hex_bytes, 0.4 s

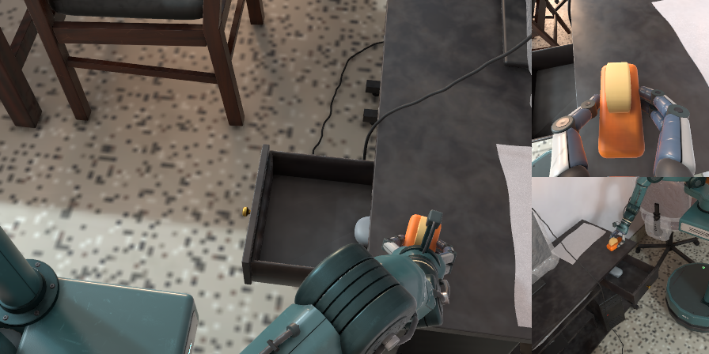R 216 982 474, 23 70 68, 95 0 -32, 44, tips 0 -29 122, 10 29 122, -10 28 123. Camera 1138, -2 85 52, 100 3 0

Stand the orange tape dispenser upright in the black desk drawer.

9454FC90F5C3806A2FBA3800800800800800800800800800
